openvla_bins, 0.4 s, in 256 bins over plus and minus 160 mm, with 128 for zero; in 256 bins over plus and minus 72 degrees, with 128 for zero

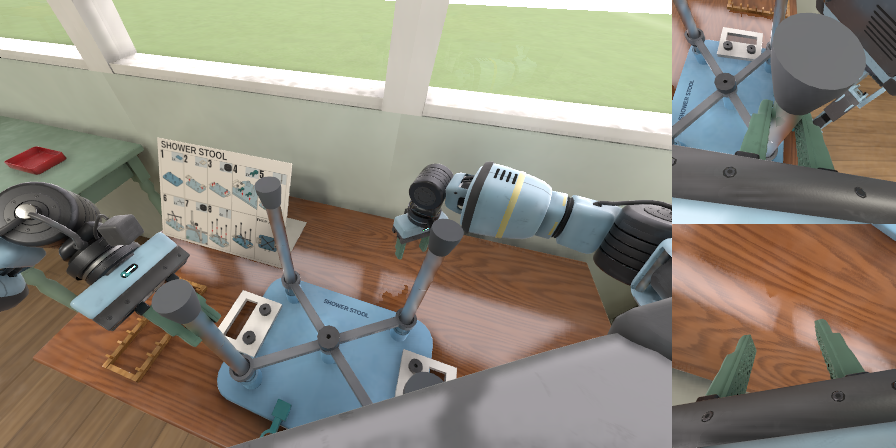R 194 66 675, 2 68 74, -94 26 -21, 60. L -177 134 345, 70 68 22, -45 66 -60, 24. Base. Camera 652, 0 -68 -74

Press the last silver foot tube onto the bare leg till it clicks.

128 128 128 128 128 128 138 128 120 118 128 128 128 0 128 128 128
